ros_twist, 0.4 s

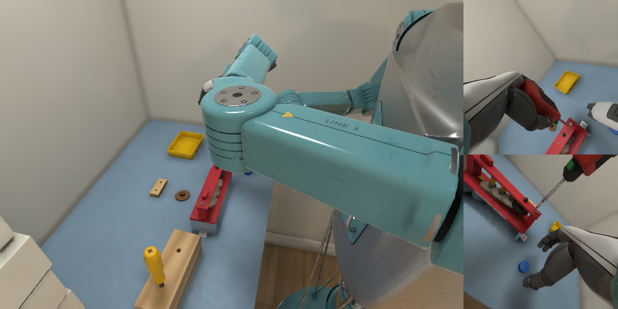R 400 -267 73, 0 0 -100, 100 8 0, 70, tips 15 4 125, 24 89 125, 7 89 125. L 478 -195 261, 4 -4 -100, -97 25 -5, 36, tips 10 -17 124, 23 -68 125, 6 -68 126. Base. Camera 254 418 657, 22 -74 -63, -96 -29 0

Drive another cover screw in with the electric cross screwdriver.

right_twist: {linear: {x: 0.000, y: 0.000, z: 0.000}, angular: {x: 0.00, y: 0.00, z: 0.00}}
right_gripper: {position: 0.071}
right_thumb: {thumb_x: 0.000, thumb_y: 0.000, thumb_z: 0.000}
right_index: {index_x: 0.000, index_y: 0.000, index_z: 0.000}
right_middle: {middle_x: 0.000, middle_y: 0.000, middle_z: 0.000}
left_twist: {linear: {x: 0.000, y: 0.005, z: 0.040}, angular: {x: 0.00, y: 0.00, z: 0.34}}
left_gripper: {position: 0.021}
left_thumb: {thumb_x: 0.003, thumb_y: 0.001, thumb_z: 0.001}
left_index: {index_x: 0.000, index_y: -0.001, index_z: 0.002}
left_middle: {middle_x: 0.000, middle_y: 0.000, middle_z: 0.000}
cmd_vel: {linear: {x: 0.000, y: 0.000}, angular: {z: 0.000}}
